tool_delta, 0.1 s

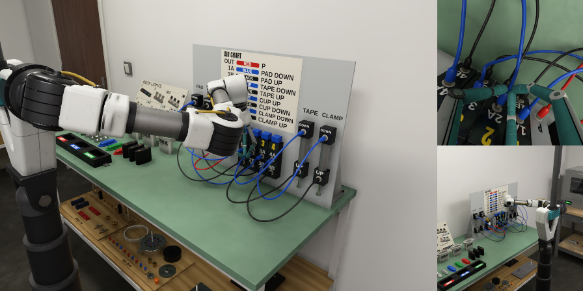R 111 528 1176, 16 97 17, -73 0 68, 4, tips 0 -12 200, 9 4 201, -1 4 200. Base. Camera 668, 1 38 92, 100 -1 0

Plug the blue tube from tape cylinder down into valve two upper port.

R490500501500499500498t500518493i477487489m517487489 B500500500
